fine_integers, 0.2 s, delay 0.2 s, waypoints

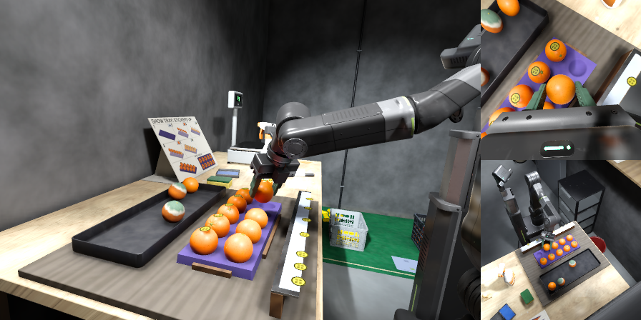R -31 -503 101, -36 -36 -86, -71 70 0, 56. Base. Camera 628 -317 319, -91 -36 -19, -37 93 5
-3073,-50286,10109,10130,-24360,2798,5559,0,0,0

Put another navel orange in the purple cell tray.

-3056,-50204,9629,10133,-24366,2771,5258,-15,-10,2
